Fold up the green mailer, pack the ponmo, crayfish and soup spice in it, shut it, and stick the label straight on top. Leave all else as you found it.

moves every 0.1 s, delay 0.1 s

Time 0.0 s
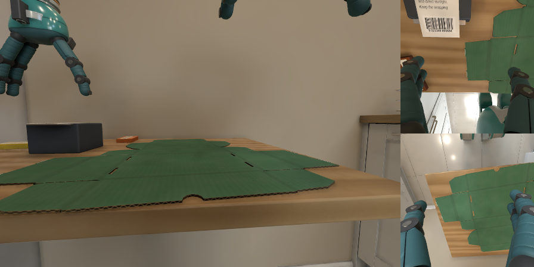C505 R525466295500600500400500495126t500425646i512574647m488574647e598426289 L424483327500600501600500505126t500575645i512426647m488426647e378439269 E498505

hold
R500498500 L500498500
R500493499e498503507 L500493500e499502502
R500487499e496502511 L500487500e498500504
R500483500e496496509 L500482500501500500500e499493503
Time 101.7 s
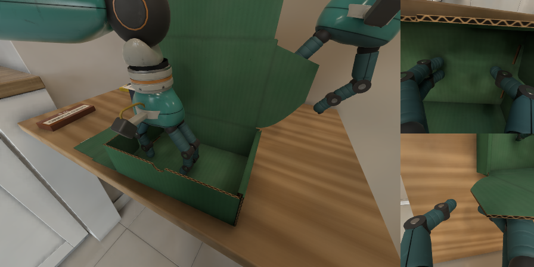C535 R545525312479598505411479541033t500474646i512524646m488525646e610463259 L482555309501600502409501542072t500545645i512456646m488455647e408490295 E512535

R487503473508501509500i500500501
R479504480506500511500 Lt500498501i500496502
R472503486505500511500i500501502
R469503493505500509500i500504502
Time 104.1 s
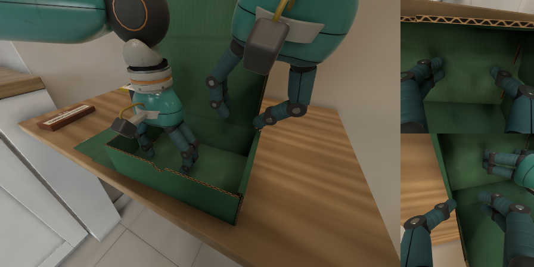C535 R514525300490593535412476541036t500474646i512525647m488529647e595466270 L482555309502600501409501542072t500545645i512456647m488456647e408490294 E512535

hold
hold
R502502488493498499500t500489500i500513500m500513499 L501490499t500497497i500499498m500502497
R504504476486497498500t500480500i500520500m500515500 L501468499t500493492i500510487m500511486
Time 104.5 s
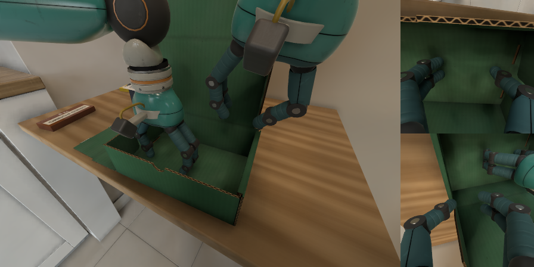C535 R514525299490594533412476541036t500474646i512525647m488529647e594466270 L482555309501600501409501542072t500544646i512455647m488456647e408490294 E512535

R503504474485498497500 L499453502t500490486i500511487m500512484
R498505479485498497500m500507500 L493456503500500500500t500489489i500508495m500505496
R486507496488499497500 L479471510498500498500t500488496i500506501m500504501
R474507515492499496500t500499500e465500517 L465486517497500496500t500503501i500503495m500501497
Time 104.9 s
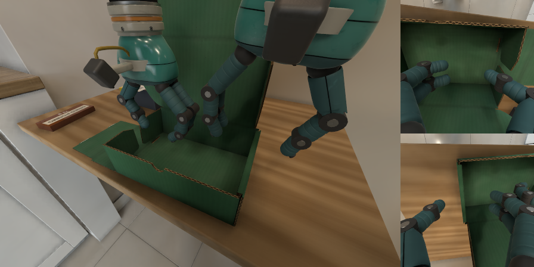C535 R514527289494599512410489541072t500455646i512544647m488543647e593466270 L480537310502600502409501542049t500532633i512465637m488467635e407482296 E512535

R467508524493499496500e457500518 L457495521496500495500t500505500
R468508526495500496500 L455499522496500495500t500504495
R477514520497500497500 L455504523497500496500t500497498i500501500m500501499
R486521512498500499500 L456510523498500497500t500490496i500507498m500507497
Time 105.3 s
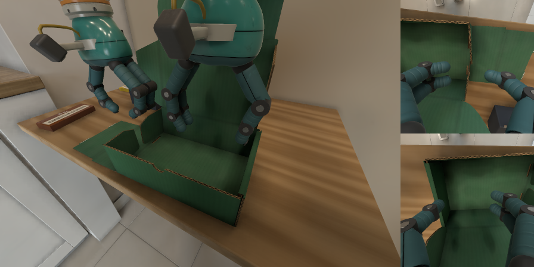C535 R501530298500600503409499541073t500455646i512544647m488544647e576467277 L461534319509600497409510541047t500533631i512469631m488469631e391476288 E512535

R494525506 L458515523499500498500t500500499i500500499m500499499
R499528502500500500500 L461520522i500498499m500497500e487499488
R501532500 L466529519500500501500e493504493
R500533499 L472536515501500503500m500498501
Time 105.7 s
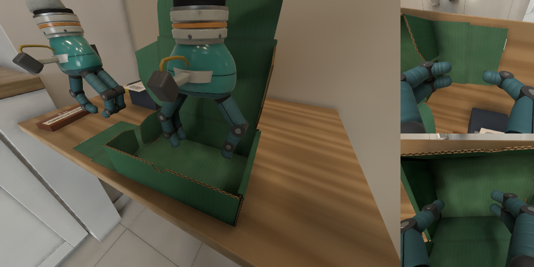C535 R499543301501600501409500541073t500455646i512544647m488544647e570475278 L441543329511599495410512541046t500532629i512469630m488469630e382476281 E512535

R500532499 L481538509502499504500
R500527500 L488533506502500503500
R500524499 L494529502501500502500
R500519500 L498523500
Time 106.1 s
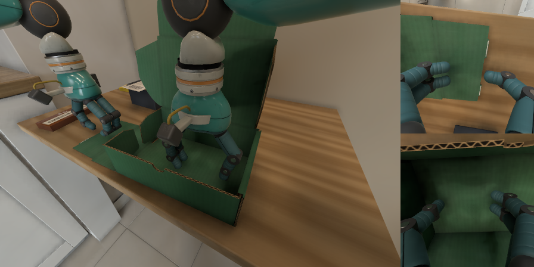C535 R499554301500600502409499541072t500455646i512543646m488543647e569481277 L435558332507600497409508541047t500533629i512469630m488468631e383482280 E512535

R501514500i500501500m500501500 L500513500
Rm500502500 L501507500
Ri500502501
R502513499i500503501m500503500 Li500499501
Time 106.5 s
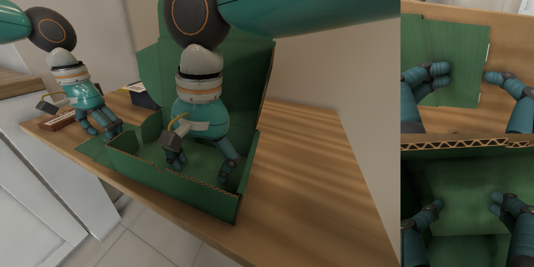C535 R498555301500600502409499541072t500454645i512543646m488543646e568482277 L435560333506600498409507541047t500533628i512469630m488468630e383483281 E512535

Rm500503501 L500505500499500499500t500500502
Ri500503502m500504501 L501502500496500494500
Ri500504502 L502498499494500488500m500500501
Rt500501501 L505498498495500490500t500501503
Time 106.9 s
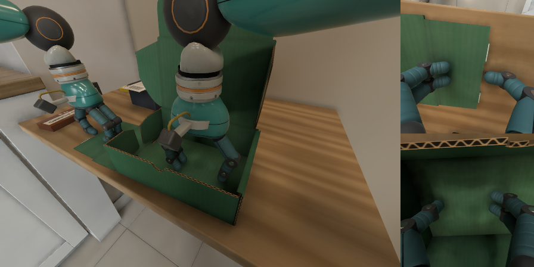C535 R498555301499600502409499541072t500454645i512543646m488543646e568482277 L435559332512599495410513541047t500533628i512468631m488468631e383483280 E512535

L507499497497500495500
Rm500505501 L508496496498500496500
Ri500505502 L508492496498500495500t500499502
L508488497497500494500t500496501
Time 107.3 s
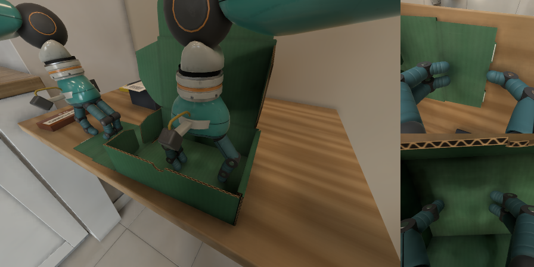C535 R498555301499600502409499541072t500454645i512543646m488543646e569482277 L437557331519598491411521540052t500538631i512468631m488468631e382483279 E512535

Ri500506502m500506501 L510484497497500493500
L512480496496500492500t500491499
Ri500507502m500506501 L515478494496501492500t500488497
L520478492496501492500t500485496
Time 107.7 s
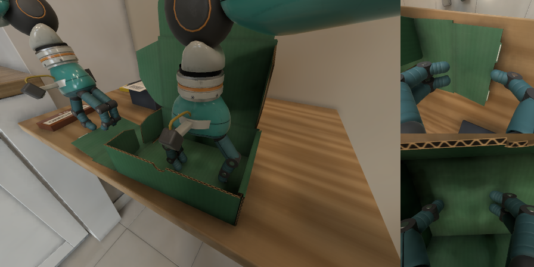C535 R499555301499600502409498541072t500454646i512542646m488543647e569482277 L439549330529595487413531539059t500544634i512468631m488468631e380480278 E512535

Rt500502501i500508502m500506501 L525479490496500491500t500482495
L530484487494500489500t500480495e501499501
Rt500502500i500509501 L534492485493501487500t500481497
Rt500502500i500509501m500505500 L532503487493501486500t500490501
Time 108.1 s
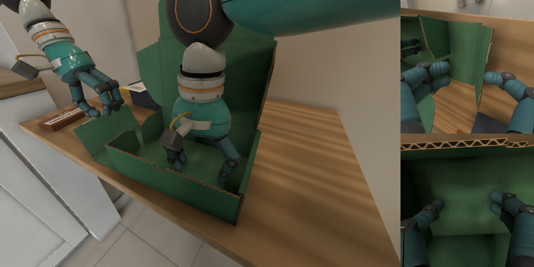C535 R499555301499600502409498541073t500455646i512543647m488545647e569482277 L447541327538591483417542537042t500527626i512468631m488468631e379479278 E512535

L527508489494501486500t500498503
R501514500i500508501m500503500 L524513490495500489500t500502504
L521518491496500493500t500506504
Rm500502500 L517519493499500499500t500507503
